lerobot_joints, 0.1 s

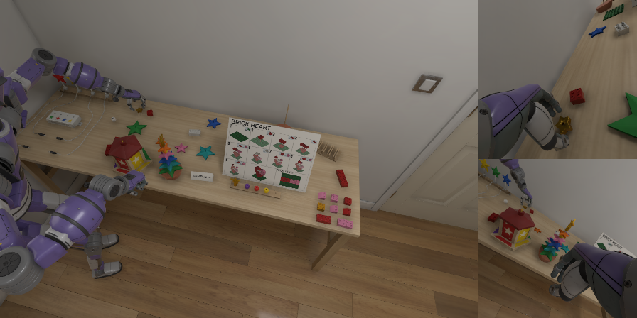R joints 121 74 -101 123 89 -47 -2, 445 -199 971, 0 -1 -100, 64 77 -1, 12, tips 15 34 124, 24 61 125, 6 60 125, -10 40 66. L joints 104 75 -121 81 48 -17 61, 484 509 770, 0 0 -100, -96 -26 0, 46, tips 15 -16 124, 24 -77 126, 6 -77 125, -10 -41 66. Torso joints 430. Base. Camera 621 -831 1909, 21 55 -80, 94 -34 2
{"right_j1.pos": 121.0, "right_j2.pos": 73.8, "right_j3.pos": -101.0, "right_j4.pos": 122.7, "right_j5.pos": 88.9, "right_j6.pos": -47.4, "right_j7.pos": -2.1, "right_grip.pos": 12, "right_thumb_x.pos": 15.2, "right_thumb_y.pos": 33.6, "right_thumb_z.pos": 124.3, "right_index_x.pos": 24.0, "right_index_y.pos": 60.6, "right_index_z.pos": 125.4, "right_middle_x.pos": 6.4, "right_middle_y.pos": 60.4, "right_middle_z.pos": 125.2, "right_ring_x.pos": -9.9, "right_ring_y.pos": 40.2, "right_ring_z.pos": 65.7, "left_j1.pos": 104.0, "left_j2.pos": 75.2, "left_j3.pos": -120.9, "left_j4.pos": 81.3, "left_j5.pos": 48.1, "left_j6.pos": -17.4, "left_j7.pos": 61.3, "left_grip.pos": 47, "left_thumb_x.pos": 15.2, "left_thumb_y.pos": -16.3, "left_thumb_z.pos": 124.3, "left_index_x.pos": 24.3, "left_index_y.pos": -76.7, "left_index_z.pos": 125.5, "left_middle_x.pos": 6.1, "left_middle_y.pos": -77.1, "left_middle_z.pos": 125.3, "left_ring_x.pos": -9.7, "left_ring_y.pos": -40.6, "left_ring_z.pos": 66.3, "t1.pos": 430.2, "forward.pos": 0.0, "left.pos": 0.0, "turn_left.pos": 0.0}

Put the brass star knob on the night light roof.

{"right_j1.pos": 121.0, "right_j2.pos": 73.8, "right_j3.pos": -101.0, "right_j4.pos": 122.7, "right_j5.pos": 89.0, "right_j6.pos": -47.4, "right_j7.pos": -2.1, "right_grip.pos": 13, "right_thumb_x.pos": 15.2, "right_thumb_y.pos": 33.4, "right_thumb_z.pos": 124.4, "right_index_x.pos": 24.0, "right_index_y.pos": 60.6, "right_index_z.pos": 125.4, "right_middle_x.pos": 6.3, "right_middle_y.pos": 60.7, "right_middle_z.pos": 125.6, "right_ring_x.pos": -9.9, "right_ring_y.pos": 41.0, "right_ring_z.pos": 65.0, "left_j1.pos": 100.8, "left_j2.pos": 73.6, "left_j3.pos": -119.4, "left_j4.pos": 79.3, "left_j5.pos": 45.1, "left_j6.pos": -16.0, "left_j7.pos": 64.7, "left_grip.pos": 48, "left_thumb_x.pos": 15.4, "left_thumb_y.pos": -16.4, "left_thumb_z.pos": 124.4, "left_index_x.pos": 24.3, "left_index_y.pos": -76.7, "left_index_z.pos": 125.5, "left_middle_x.pos": 6.0, "left_middle_y.pos": -77.1, "left_middle_z.pos": 125.3, "left_ring_x.pos": -9.7, "left_ring_y.pos": -40.6, "left_ring_z.pos": 66.4, "t1.pos": 430.2, "forward.pos": -0.1, "left.pos": 0.2, "turn_left.pos": 0.0}
